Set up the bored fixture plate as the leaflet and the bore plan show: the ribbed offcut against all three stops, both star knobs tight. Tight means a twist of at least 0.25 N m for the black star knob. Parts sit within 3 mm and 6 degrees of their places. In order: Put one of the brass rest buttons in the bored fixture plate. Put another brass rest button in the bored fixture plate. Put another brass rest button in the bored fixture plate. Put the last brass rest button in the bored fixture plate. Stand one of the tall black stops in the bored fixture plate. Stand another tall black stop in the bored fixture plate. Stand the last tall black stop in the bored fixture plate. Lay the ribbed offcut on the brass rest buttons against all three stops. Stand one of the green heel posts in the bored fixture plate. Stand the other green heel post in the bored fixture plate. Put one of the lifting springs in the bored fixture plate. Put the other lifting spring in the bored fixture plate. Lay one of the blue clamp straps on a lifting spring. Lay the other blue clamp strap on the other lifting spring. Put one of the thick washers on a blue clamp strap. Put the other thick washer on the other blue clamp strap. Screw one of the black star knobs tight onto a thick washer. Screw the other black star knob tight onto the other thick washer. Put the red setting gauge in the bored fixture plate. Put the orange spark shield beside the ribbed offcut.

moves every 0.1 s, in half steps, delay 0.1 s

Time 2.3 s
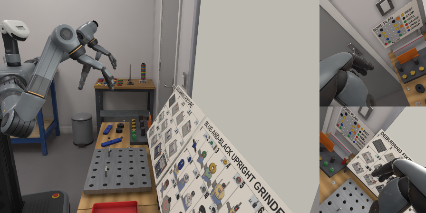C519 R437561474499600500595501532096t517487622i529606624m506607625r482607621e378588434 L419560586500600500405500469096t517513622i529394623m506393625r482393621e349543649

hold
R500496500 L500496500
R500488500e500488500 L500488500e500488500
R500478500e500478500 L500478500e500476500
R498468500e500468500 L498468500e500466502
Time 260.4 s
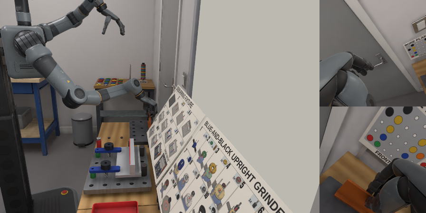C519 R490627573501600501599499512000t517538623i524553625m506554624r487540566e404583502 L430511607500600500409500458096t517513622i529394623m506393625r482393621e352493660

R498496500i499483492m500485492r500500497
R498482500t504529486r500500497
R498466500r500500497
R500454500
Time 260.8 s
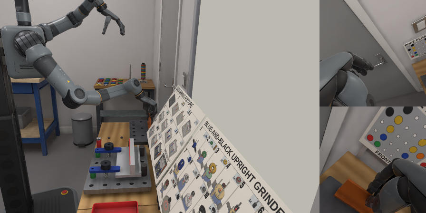C519 R490627573501600501599499512000t517539623i524553624m506553624r487540562e404583502 L430511607500600500409500458096t517513622i529394623m506393625r482393621e352493660

R497450497500502500500r500500497
R490454476500510500500
R479462449500516500500
R470470419500526500500t505529485r500501499e473514447
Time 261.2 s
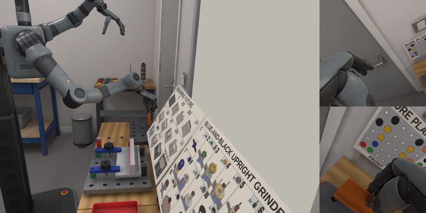C519 R489617571501600501600499509000t516539623i524553624m506553624r487540558e404582500 L430511607500600500409500458096t517513622i529394623m506393625r482393621e352493660

R462472396500534500500e464516437
R460474380498538500500
R461476374498540500500t505529486r500501499
R465476373498542500500
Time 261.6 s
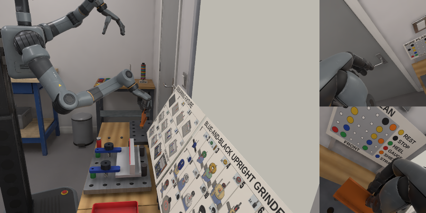C519 R482612551501600501599499487000t517539623i524553624m506553624r487541558e396586488 L430511607500600500409499458096t517513622i529394623m506393625r482393621e352493660

R471476373498542500500
R477476372498540500500
R478476369500542502500e460498454
R482476368500542500500e465494457
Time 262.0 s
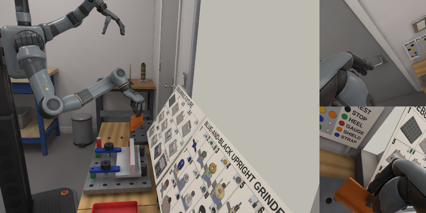C519 R475608523501600501591499458000t517539623i524553624m506553624r487542557e385588477 L430511607500600499409499458096t517513622i529394623m506393625r482393621e352493660

R486476368498540500500e471494464
R492478368498540500500e478494470
R499478369498540500500e486490475
R502478368498540500500e492488477
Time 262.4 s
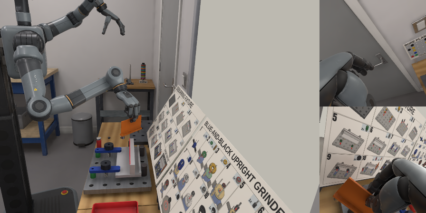C519 R472604495501600501574500433000t517539623i524553624m506553624r487542557e378587469 L430511607500600500409500458096t517513622i529394623m506393625r482393621e352493660

R507478369498540500500e501486479
R511478368498540500500e512486481
R515474369498540500500e520482483
R518472372498540500500e531476484
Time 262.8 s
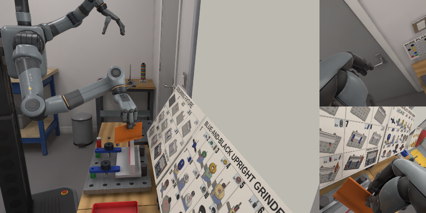C519 R473600467501600501551500414000t517539623i524553624m506553624r487542557e378584464 L430511607500600500409500458096t517513622i529394623m506393625r482393621e352493660

R523474375498540499500e537472485
R527500382498538499500e537474491
R526534397498532499500e532480496
R518572430498522500500e516494504
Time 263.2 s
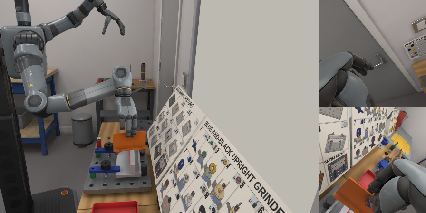C519 R478597440501600500524500403000t517539623i524553624m506553624r487542557e385579461 L430511607500600500409500458096t517513622i529394623m506393625r482393621e352493660

R509592461498512500500e500508510
R502584485500506498500e493512512
R500560498e492510508
R499530502
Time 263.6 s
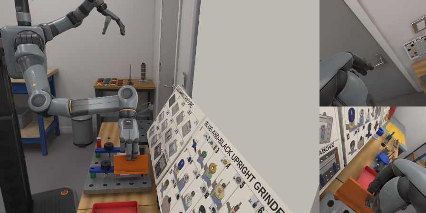C519 R481616429500600500512500401000t517539623i524553624m506553624r487542557e387579463 L430511607500600500409500458096t517513622i529394623m506393625r482393621e352493660

R498508500
hold
hold
hold
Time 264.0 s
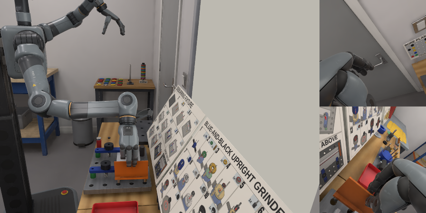C519 R481619429501600500512500401000t517539623i524553624m506553624r487542557e387580463 L430511607500600500409500458096t517513622i529394623m506393625r482393621e352493660

R499498502498498500500
R499498504
R499498504498498500500
R499498504498496500500
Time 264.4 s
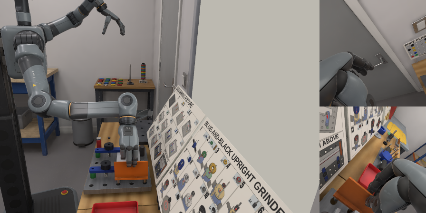C519 R481619430500600499513499401000t517539623i524553624m506553624r487542557e387580464 L430511607500600500409500458096t517513622i529394623m506393625r482393621e352493660

R499498504498496500500
R499498504498498500500
R499498504496498501500
R499500504496496501500
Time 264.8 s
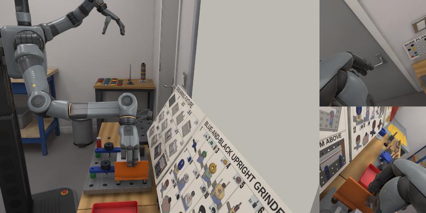C519 R481620430500600498515498401000t517539623i524553624m506553624r487542557e386580464 L430511607500600500409500458096t517513622i529394623m506393625r482393621e352493660

R499498504
R499498504498498500500
R499500504
R499504502
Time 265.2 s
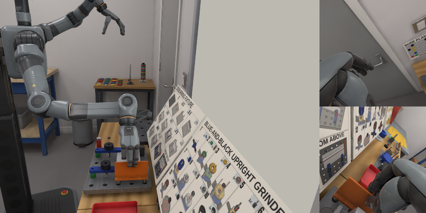C519 R481620431500600495517496402000t517539623i524553624m506553624r487542557e386580464 L430511607500600500409500458096t517513622i529394623m506393625r482393621e352493660

R500506502500498500500
R500506500
R498506500500500500500
R498506500
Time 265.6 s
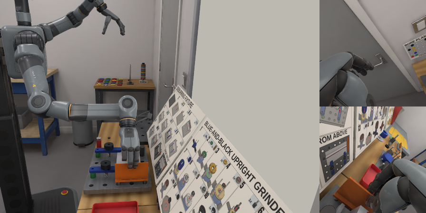C519 R481622431499600495518495402000t517539623i524553624m506553624r487542557e386580464 L430511607500600500409500458096t517513622i529394623m506393625r482393621e352493660

R498506500
R498506500
R498506500
R499506502
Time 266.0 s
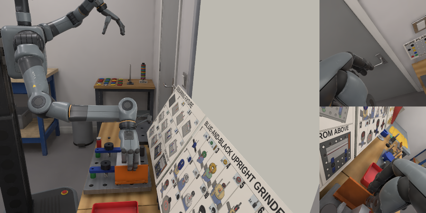C519 R481625431499600495518495402000t517539623i524553624m506553624r487542557e385581464 L430511607500600500409500458096t517513622i529394623m506393625r482393621e352493660

R499506502
R499508502
hold
hold
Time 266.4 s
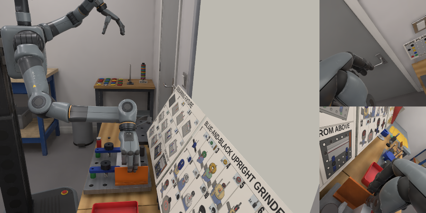C519 R481626431500600495518495402000t517539623i524553625m506553624r487542557e386581465 L430511607500600500409500458096t517513622i529394623m506393625r482393621e352493660

R499506502t506528486m500485491r500501500
hold
R499508502t504522490i499487494m500488493
Rt501508497i500495498m500496498
R499506504t500499500i500501500m500501500r500499500 L500500502
Ri500501500m500501500
R499502504t500497500i500501500m500501500
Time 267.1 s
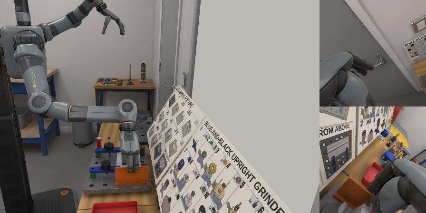C519 R481626431500600495518495402000t517539622i524555625m506554625r486543557e386581465 L430511607500600500409500458096t517513622i529394623m506393625r482393621e352493661

R499490504t500496500i500501499m500501499
R499476504t500494500i500502499m500503499
R499466502t500494500i500503499
R496468501t500495501i500502500m500502500
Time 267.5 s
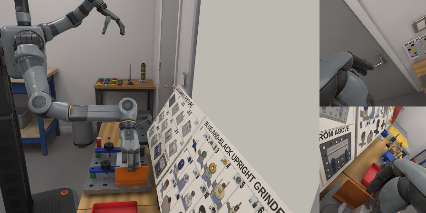C519 R482624431500600495518495402004t517537622i524557624m506557624r487542557e386581464 L430511607500600500409500458096t517513622i529394623m506393625r482393621e352493661

R496480499t500499501i500502501m500502501r500499504 L500498498
Rr500498506
Rr500498506
R502502500r500500506
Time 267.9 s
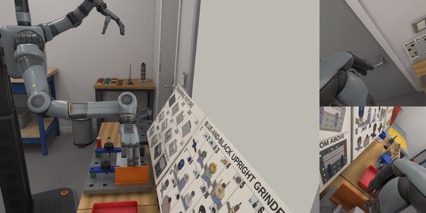C519 R481619431500600495518495402010t517533623i525560625m506559625r487541560e386580464 L430510607500600500409500458096t517513622i529394623m506393625r482393621e352493660

Rr500500504
R498496499t500497501i500503500m500503500
R487482491t500492501i501508500m500509500
R476466477t500487500i501514500m500514500r500500501
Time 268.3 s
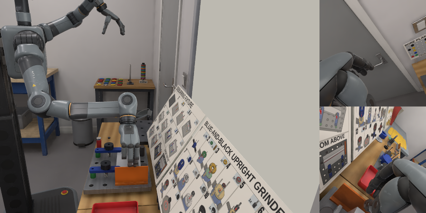C519 R481619431499600495518495402011t517533623i525561625m506560625r487540566e386580464 L430510607500600500409500458096t517513622i529394623m506393625r482393621e352493660

R455460458502500500500t500483500i502517500m500517500
R435460438504500499500t500482500i502517500m500517500e443492460
R422456426504500501500t500487500e436488458
R422450425504500501500e438488464
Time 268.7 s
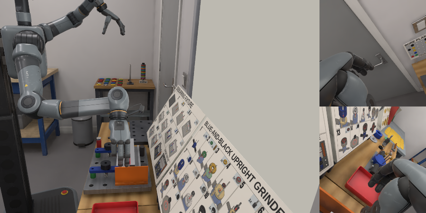C519 R472612423500600497518497402047t517516624i526579625m506579625r487540567e377579458 L430511607500600500409499458096t517513622i529394623m506393625r482393621e352493660

R427450429e445488470
R436454440502500500500m500501500e454488474
R454474456502500500500 L500502502
R471496472
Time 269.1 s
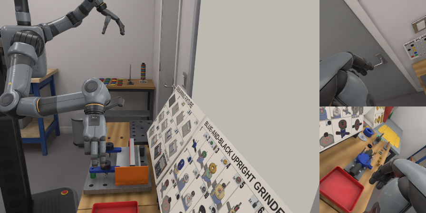C519 R456601408500600499518499402059t517509624i527584625m506585625r487540567e365577451 L430510607500600500409500458096t517513622i529394623m506393625r482393621e352493660

R486504485 L500500502
R494502493
L500500500
hold
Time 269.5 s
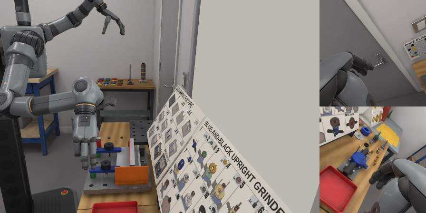C519 R452601403500600500518500402060t517508624i527584625m506585625r487540567e362577451 L430511607500600500409500458096t517513622i529394623m506393625r482393621e352493661

hold
hold
hold
hold
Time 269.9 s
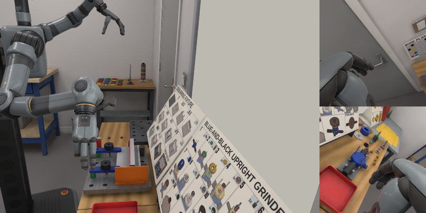C519 R452601403500600500518500402060t517508624i527584625m506585625r487540567e362577451 L430511607500600500409500458096t517513622i529394623m506393625r482393621e352493660

hold
hold
hold
hold
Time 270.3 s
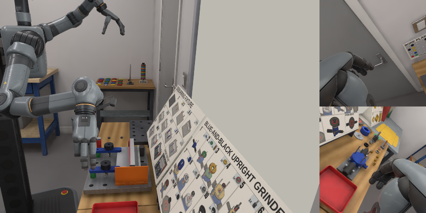C519 R452601403500600500518500402060t517508624i527584625m506585625r487540567e362577451 L430511607500600500409500458096t517513622i529394623m506393625r482393621e352493660

done
